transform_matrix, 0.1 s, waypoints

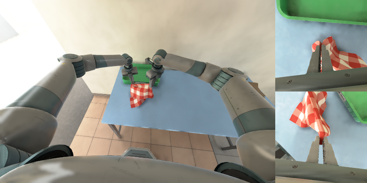R 634 -61 221, 4 7 -100, 67 -74 -2, 11. L 732 107 135, 7 -12 -99, 20 -97 14, 4. Base. Head 5 52. Camera 133 7 779, 61 5 -79, 9 -100 0
right matrix: 0.739 0.673 0.040 0.634 0.669 -0.740 0.069 -0.061 0.076 -0.024 -0.997 0.221; gripper: 0.011
left matrix: 0.978 0.196 0.065 0.732 0.203 -0.971 -0.125 0.107 0.039 0.135 -0.990 0.135; gripper: 0.004
base: 0.000 0.000 0.000
head: 0.089 0.909

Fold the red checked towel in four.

right matrix: 0.699 0.714 0.042 0.663 0.708 -0.699 0.101 -0.059 0.101 -0.041 -0.994 0.220; gripper: 0.006
left matrix: 0.978 0.194 0.071 0.742 0.201 -0.972 -0.123 0.111 0.045 0.134 -0.990 0.123; gripper: 0.001
head: 0.098 0.907
